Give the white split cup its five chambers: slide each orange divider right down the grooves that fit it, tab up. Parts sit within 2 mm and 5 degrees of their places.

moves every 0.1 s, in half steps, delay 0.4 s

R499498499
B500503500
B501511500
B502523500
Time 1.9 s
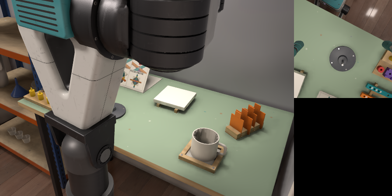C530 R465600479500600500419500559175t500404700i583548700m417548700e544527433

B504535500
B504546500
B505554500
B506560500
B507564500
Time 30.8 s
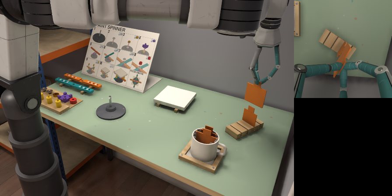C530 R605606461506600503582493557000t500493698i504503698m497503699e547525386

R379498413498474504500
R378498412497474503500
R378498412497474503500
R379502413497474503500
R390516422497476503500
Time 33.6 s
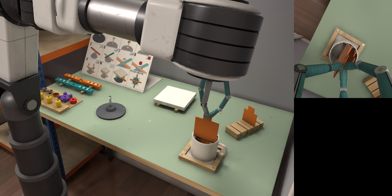C530 R555617423502600503555496584000t500493698i504503698m497503699e527525335

R497550500
R497536500
R497526500
hold
hold
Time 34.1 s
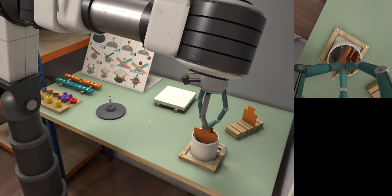C530 R555629423501600503555496584000t500493698i504503698m497503699e529525338

hold
hold
R496498498t500515494i480488490m520488490
Rt500505498i493496497m507496497
Rt500499500i501500500m499500500
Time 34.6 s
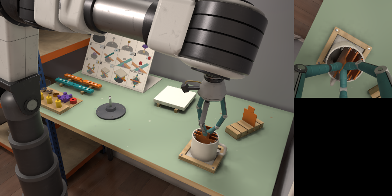C530 R555634423502600504555496584000t500493698i504503698m497503699e530526339

Rt500499500i501500500m499500500
Rt500499500i501501500m499501500
Rt500498500i502501500m498501500
Rt500498500
Rt500498500m498501500
Ri503501500m496502500
R497494500t500498501i505502500m494502500
R497486500t500498501m495502500
R499474501t500498501i503502501
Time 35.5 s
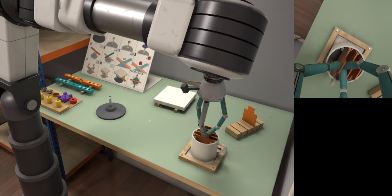C530 R555634423502600504555496584007t500489698i508505699m493505699e529526339

R509458510500504500500t500498501
R526448522500508500500m499500500
R555452545500514500500t500499500
R581460567501522499500
R601472583501526499500e553508584
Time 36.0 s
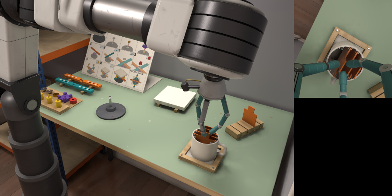C530 R555632423502600504555496584016t500486699i513507699m487508699e529526339

R612480589501528499500e558502599
R615486592500530497500
R615490592502530496500
R615494592502530496500
R615498592502530496500
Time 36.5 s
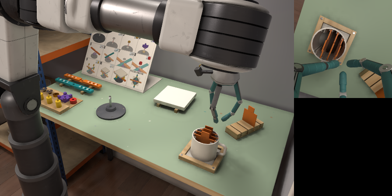C530 R566625432502600504563496578018t500485699i513508700m487508699e534527346

R612502592502528496500
R606508585502528496500
R586512570502522496500e518514614
R564514552500518497500
R537510531
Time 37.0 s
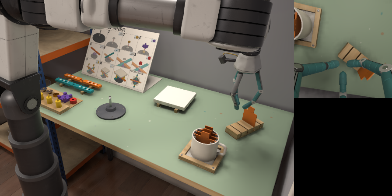C530 R589624449504600504577495564018t500485699i513508700m487508699e544528368

R518502516
hold
hold
R497498500501500499500
hold
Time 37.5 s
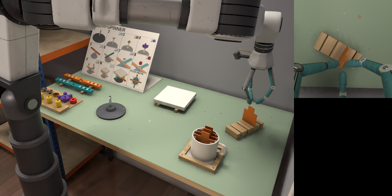C530 R607627463505600503585494552018t500485699i513508700m487508699e548530389

hold
R496506498
R497516497
R497524497
R497528500
R497526500
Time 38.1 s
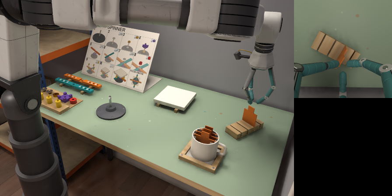C530 R607627464506600504586493551018t500485699i513508700m487508699e548530390

R494524500t500502500i497498500m502499500
R494518500t500505500i495497500m504498500
R496510498
Rt500505500i495497500m504498500
Rt500505500i495497500m504498500
